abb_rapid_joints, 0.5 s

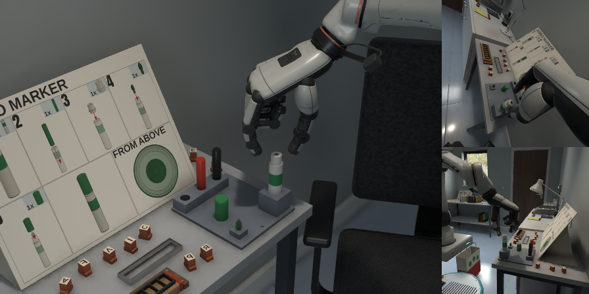R joints 28 7 100 19 81 -116, 570 -104 152, 3 4 -100, 65 76 5, 27, tips 21 33 177, 22 100 178, 9 62 103, -14 58 93, -30 56 83. Torso joints 359. Camera -64 743 812, 57 -63 -53, -74 -67 -1
MoveAbsJ [27.9,7.4,100.4,19.1,81.0,-115.6], vmax, fine, tool0;
g_MoveTo 26.8;
Set_thumb [20.9,33.0,176.8];
Set_index [21.6,100.0,177.7];
Set_middle [9.2,62.2,102.8];
Set_ring [-14.0,57.8,93.1];
Set_little [-30.3,56.1,83.3];
Set_torso [358.8];

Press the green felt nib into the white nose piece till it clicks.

MoveAbsJ [21.6,3.9,105.0,21.5,75.1,-109.4], vmax, fine, tool0;
Set_thumb [21.1,33.1,176.9];
Set_index [21.0,100.5,178.2];
Set_middle [9.2,62.2,105.8];
Set_ring [-14.0,57.0,93.4];
Set_little [-30.3,55.1,84.3];
